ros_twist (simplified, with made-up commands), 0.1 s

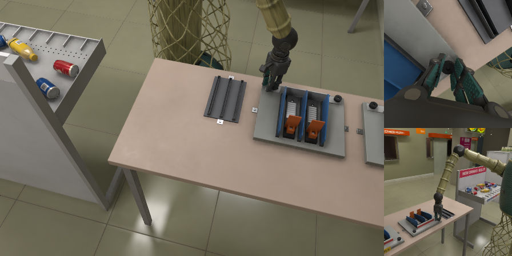R 747 -103 47, 0 0 -100, -96 27 0, 23. Base. Camera 1289 -841 990, -47 31 -83, 54 84 1

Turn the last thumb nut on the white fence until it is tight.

twist: {linear: {x: 0.000, y: 0.001, z: 0.005}, angular: {x: 0.00, y: 0.00, z: 0.00}}
gripper: {position: 0.040}
cmd_vel: {linear: {x: 0.000, y: 0.000}, angular: {z: 0.00}}
